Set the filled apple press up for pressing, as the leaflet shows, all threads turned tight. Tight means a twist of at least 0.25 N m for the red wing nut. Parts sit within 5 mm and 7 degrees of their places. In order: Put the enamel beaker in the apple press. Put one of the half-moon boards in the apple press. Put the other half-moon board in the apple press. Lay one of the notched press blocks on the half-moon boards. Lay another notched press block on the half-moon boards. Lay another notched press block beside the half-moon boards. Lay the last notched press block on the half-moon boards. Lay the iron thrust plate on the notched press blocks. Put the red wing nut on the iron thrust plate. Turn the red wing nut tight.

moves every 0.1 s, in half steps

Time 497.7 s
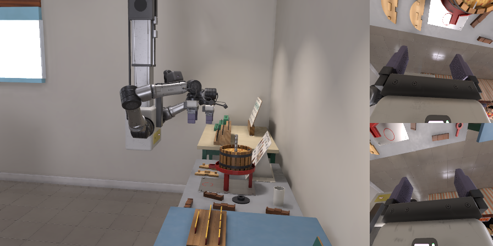C510 R511574678500600500486500401094e432542666 L541591772500600500486500401094e535558853

hold
R500496500 L500496500
R500486500e500486500 L500486500e500486500
R500474500e500472500 L500474500e500472500
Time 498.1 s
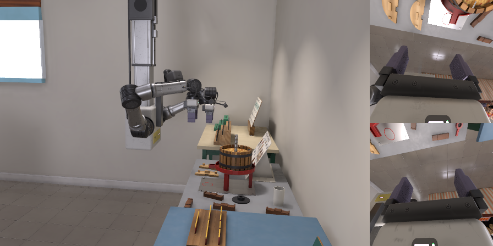C510 R511571678500600500486500401094e432541666 L541588772500600500486500401094e535557853

R502462499e500462500 L500462500e500462500
R500452500e501458502 L500454500e499458498
R500450500e500456503 L500450500e499456498
R500456500e501458502 L500456500e499458498
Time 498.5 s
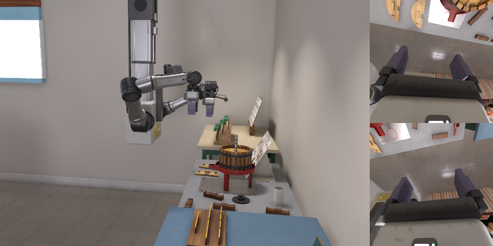C510 R511561678500600500486500401094e432532666 L541578772500600500486500401094e535548853

R500460500e500460500 L500460500e500460500
R500462500e500460500 L500460500e500460500
R500460500e500460500 L500460500e500460500
R500460500e500460500 L500460500e500460500
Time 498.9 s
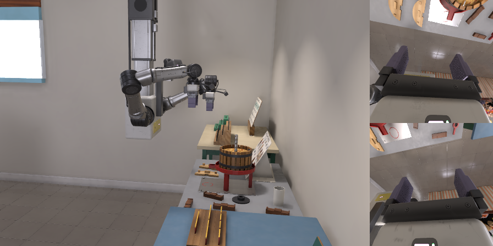C510 R511553678500600500486500401094e432523666 L541570772500600500486500401094e535539853

R500460500e500460500 L500460500e500460500
R500462500e500460500 L500462500e500462500
R500464500e499462498 L500464500e500462500
R500462500e499462498 L500462500e500462500
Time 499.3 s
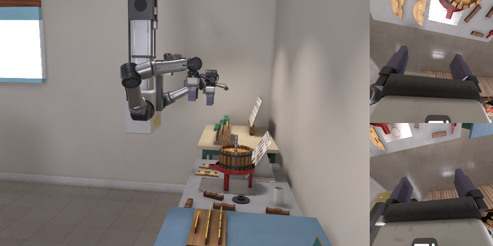C510 R511544678500600500486500401094e432514666 L541561772500600500486500401094e535530853

R500462500e500462500 L500462500e500462500
R500464500e500462500 L500464500e500462500
R500470500e499466496 L500470500e503464500
R500482500e499474496 L500482500e503474500
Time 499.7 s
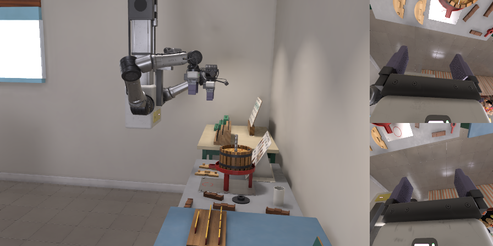C510 R511536678500600500486500401094e432506666 L541553772500600500486500401094e535522853

R500494500
hold
hold
hold
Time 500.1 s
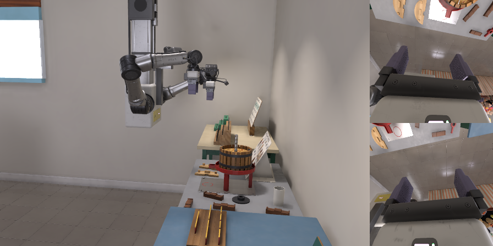C510 R511536678500600500486500401094e432505666 L541553772500600500486500401094e535521853

hold
B500499499
B500494496
B500486490
B500478484
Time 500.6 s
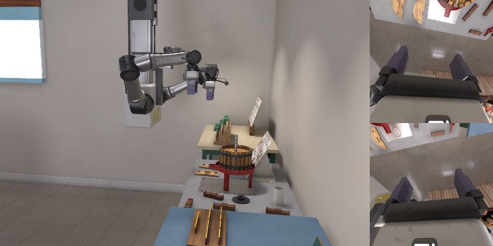C510 R509536675500600500485500401094e430505663 L541553769500600500485500401094e536521849

B500470478
B501462473
B502455468
B503450464
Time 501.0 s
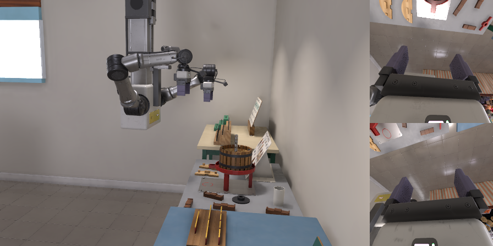C510 R497536653500600500477500403094e416505648 L536553744500600500477500403094e537521824

B506444460
B508440457
B509436455
B512434453
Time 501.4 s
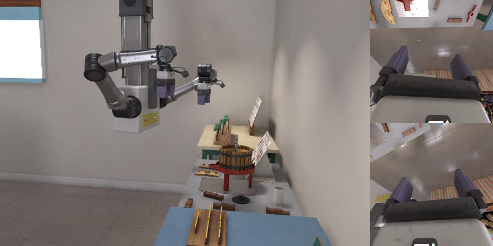C510 R476536619500600500464500407094e395505625 L526553704500600500464500407094e538521784

B516433451
B518433451
B520434452
B522437453
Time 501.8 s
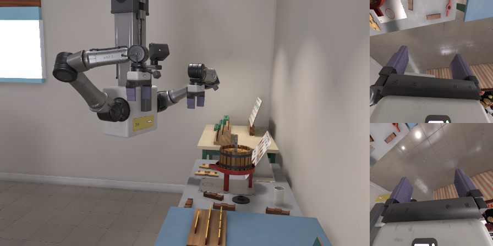C510 R450536583500600500451500413094e372505600 L513553660500600500451500413094e537521737

B523441454
B524445457
B524450460
B523456464
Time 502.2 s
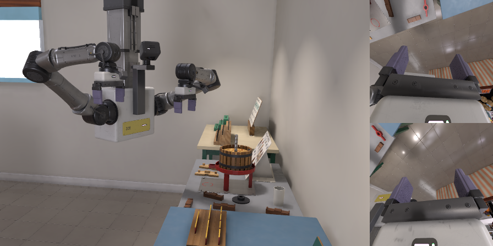C510 R427536553500600500440500420094e352505582 L499553621500600500440500420094e533521695

B521462469
B518468473
B515475478
B512482484
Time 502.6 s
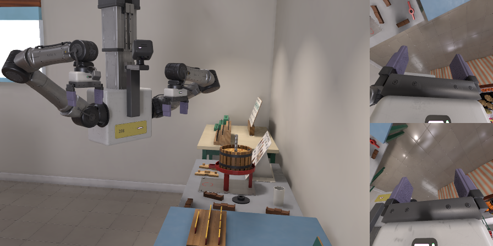C510 R412536536500600500433500426094e340505571 L490553598500600500433500426094e530521668

B508489490
hold
hold
hold
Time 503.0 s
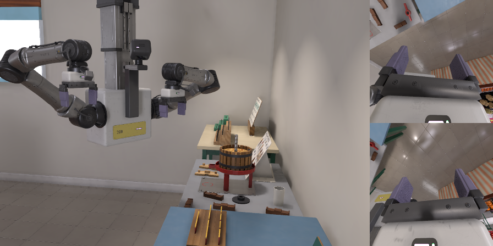C510 R409536533500600500432500427094e337505569 L488553594500600500432500427094e529521663

hold
hold
hold
hold
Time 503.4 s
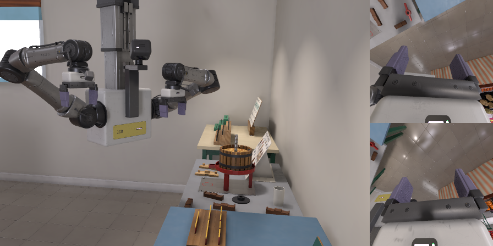C510 R409536533500600500432500427094e337505569 L488553594500600500432500427094e530521663

E504499
E520496
E544492
E573487
